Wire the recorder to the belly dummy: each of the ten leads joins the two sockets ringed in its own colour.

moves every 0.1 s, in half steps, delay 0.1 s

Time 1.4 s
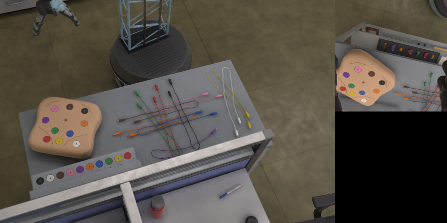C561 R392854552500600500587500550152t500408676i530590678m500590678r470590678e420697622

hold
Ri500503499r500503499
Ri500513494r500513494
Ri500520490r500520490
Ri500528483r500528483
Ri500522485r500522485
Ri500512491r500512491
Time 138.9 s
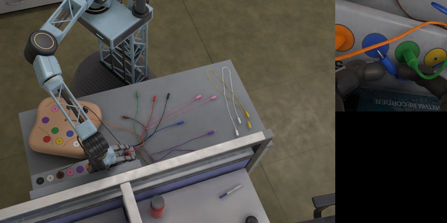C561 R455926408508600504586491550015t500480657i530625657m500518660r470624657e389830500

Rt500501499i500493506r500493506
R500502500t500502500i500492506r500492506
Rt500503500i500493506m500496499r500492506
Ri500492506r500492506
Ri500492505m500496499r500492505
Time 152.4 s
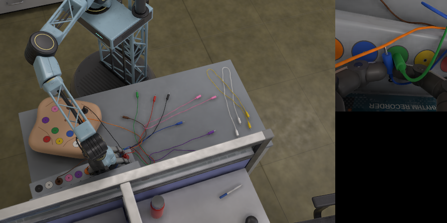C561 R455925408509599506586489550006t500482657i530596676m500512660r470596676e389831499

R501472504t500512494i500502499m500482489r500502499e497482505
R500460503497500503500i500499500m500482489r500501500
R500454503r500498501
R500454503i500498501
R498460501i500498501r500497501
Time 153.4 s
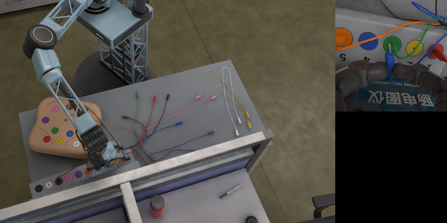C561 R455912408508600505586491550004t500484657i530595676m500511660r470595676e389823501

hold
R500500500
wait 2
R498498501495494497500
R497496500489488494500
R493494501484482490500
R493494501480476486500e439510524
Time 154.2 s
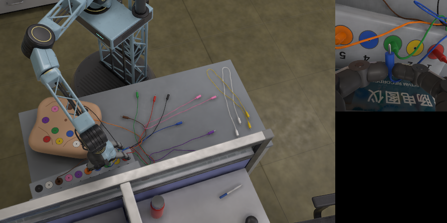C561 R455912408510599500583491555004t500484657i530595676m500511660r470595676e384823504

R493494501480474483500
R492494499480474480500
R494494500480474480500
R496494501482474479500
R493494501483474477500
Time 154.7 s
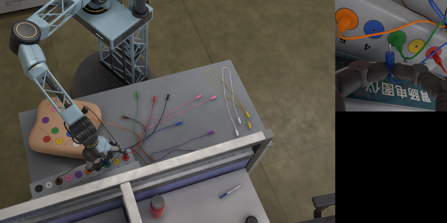C561 R454910407527596487567491574004t500484657i530595676m500511660r470595676e368828510

R492494499483474477500
R493496501485474476500
R493496498485474476500
R493496498486474475500
R493496498489474475500
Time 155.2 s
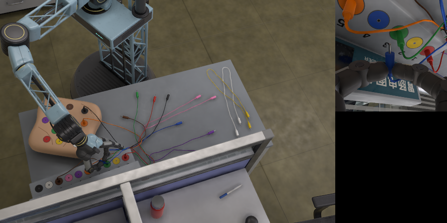C561 R453909407548586484546491589004t500484657i530595676m500511660r470595676e356842515

R494498500489474475500
R494500500491474474500e484586506
R496500501492474472500
R494504500493476474500
R496526498496484483500
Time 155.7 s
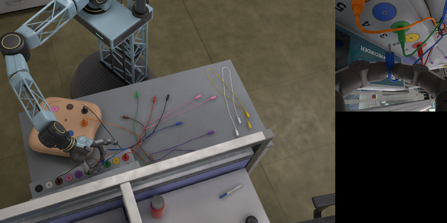C561 R452908407569572491522491597004t500484657i530595676m500511660r470595676e353861517

R496546498
R497550497
R496538495500500500500
R497520497
hold
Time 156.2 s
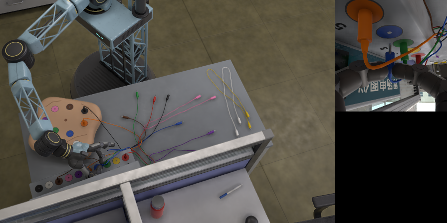C561 R451918406573568494516491598004t500484658i530595676m500511660r470595676e354869517

hold
hold
R500500500
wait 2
R501506502e503512497
R504514502
R500518503
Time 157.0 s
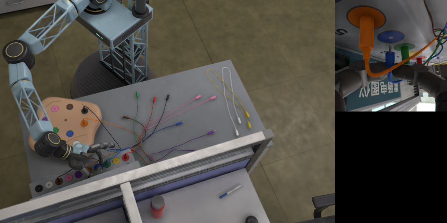C561 R451919406573568494516491598004t500484658i530595676m500511660r470595676e354870517

R494512502
hold
R498502501
hold
hold
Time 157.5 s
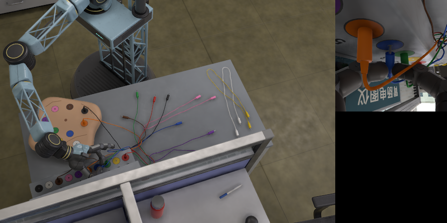C561 R451921407573568494516491598004t500484657i530595676m500511660r470595676e354871517

R494500502
R491500502t500510495m500483490
R484496503t500509495m500485491
R480496504m500486492
R476494505501500502500t500508495m500487492
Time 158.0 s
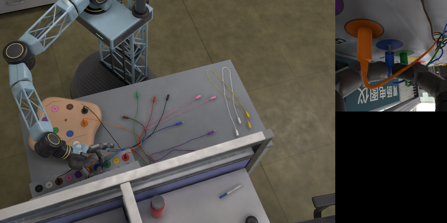C561 R449920407573568494516491598004t500483658i530595676m500511660r470595676e353871518

R476496505m500488493
R478498505500500503500t500509495m500487493
R484500506m500488493
R490500504501500502500
Rt500508496
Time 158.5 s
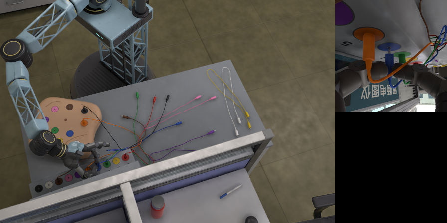C561 R445919408573569494516492598005t500483658i530595676m500511661r470595676e350869519

R498502501
hold
Rt500510495i500501500m500485491r500502499
R498504501t500515491i500504499m500477484r500504498
R495504504t500519488i500502499m500471479r500503499
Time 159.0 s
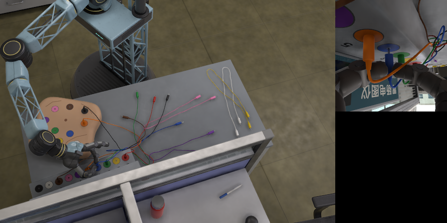C561 R444919408572569494516491598005t500483658i530596676m500511661r470595676e350869519

R495508504501500502500i500499500m500470478r500501500
R497510503i500498500m500471478r500499501
Rt500514491i500507497m500478484r500505497
Rt500505496i500520489m500493493r500517490
Rt500498499i500521487m500504498r500524485
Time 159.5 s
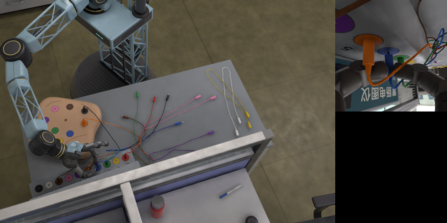C561 R444920408572569494516491598004t500484658i530597675m500511662r470598675e350869520

Rt500497499i500520485m500506498r500519487
R500502500t500496500m500506499r500512490
Rm500504500
Rt500499500r500503497
hold
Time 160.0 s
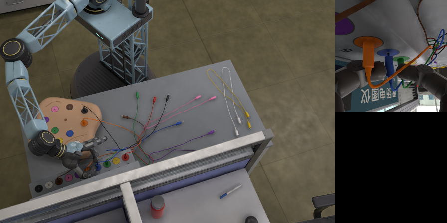C561 R443921408572569494516491598013t500481657i530623658m500517660r470620662e350870519

R504500499t500500501m500500501r500503497
R509502498r500503497
R513502497r500503497
R513502497m500499500
hold
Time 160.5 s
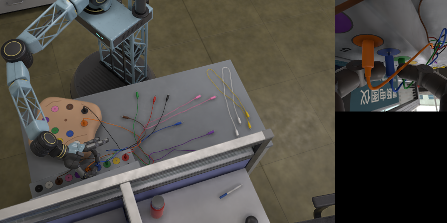C561 R446921408572569495516491598014t500480658i530624657m500517660r470616664e352870518

hold
Rt500502500m500498500r500509492
Rt500505500m500495500
R500500500m500495500
Rt500500499m500499499
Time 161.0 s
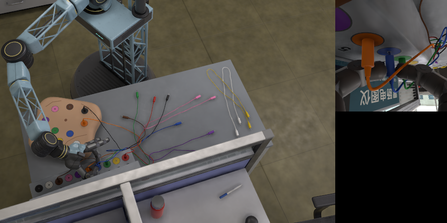C561 R446921408572569494516491598009t500483659i530624657m500515661r470620662e352870518

Rt500507496i500497502m500488493r500503497
Rt500514492i500495505m500478486r500499500
Rt500519488i500492506m500471480r500496503
R498504501i500492506r500495504
R497508503t500519488i500492506r500496503
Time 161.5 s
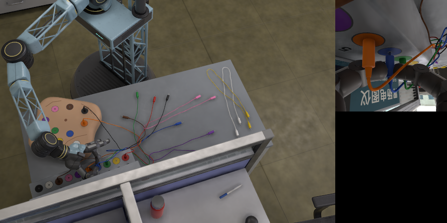C561 R446921407572569494516491598006t500483658i530616664m500512659r470612667e352870518

R497514503i500492505r500497502
R497520503i500492505
R498524501i500492505r500499500
R498526501i500492505r500501499
R500518503i500492505e501516502
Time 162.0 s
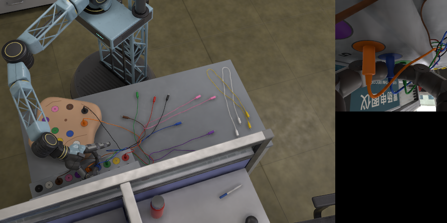C561 R446923407572569494516492598006t500484658i530605671m500512659r470604673e352871518

Ri500491504
Ri500492504
hold
hold
R500514503
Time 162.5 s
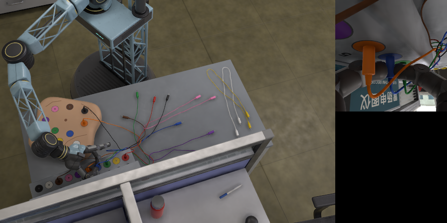C561 R446923408572569494516492598006t500484658i530595676m500512659r470603673e352872518

R500510503m500473482r500506496
R500504503t500514492i500508496m500480488
R500500503t500504497i500517491m500494496r500512492
Rt500497500i500523486m500505501r500519486
Rt500496500i500520486m500507501
Rt500496500i500514489m500507501r500509492
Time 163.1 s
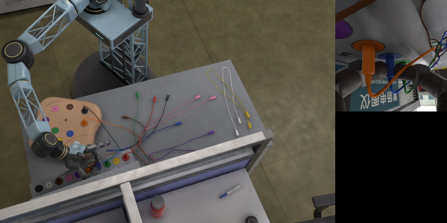C561 R446923408572569494516491598009t500482658i530613666m500515659r470616665e352871519

R500500500t500496500i500509493m500504501r500505496
Rt500498500m500501500r500505496
Rt500499500m500499500r500505496
R498498501t500501500r500504496
R494488502
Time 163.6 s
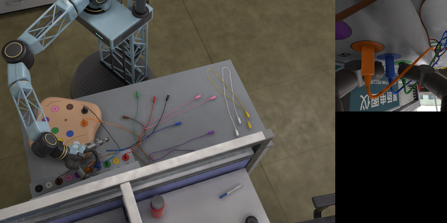C561 R446923408572569495516491598018t500478658i530625657m500519660r470624658e352871518

R487472500498500501500r500502498
R484448490494500508500r500504496
R485432479490500516500
R488420471487500525500e513418484
R489422469487500527500
